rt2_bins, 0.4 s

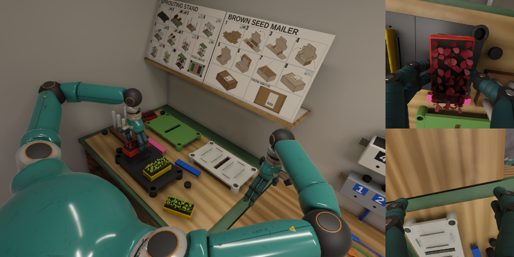R 540 -318 123, 0 1 -100, -94 33 1, 126, tips 0 -75 146, 12 74 147, -12 74 147. L 457 233 107, -1 0 -100, 9 100 0, 52, tips 0 35 145, 12 -34 147, -12 -34 147. Base. Camera -101 -376 768, 71 42 -57, 55 -83 8

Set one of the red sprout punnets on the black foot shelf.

0 128 128 128 128 128 128 0 128 128 128 128 128 128 128 128 128 133 120 113 128 128 112 180 128 128 128 128 128 128 128 128 128 128 128 128
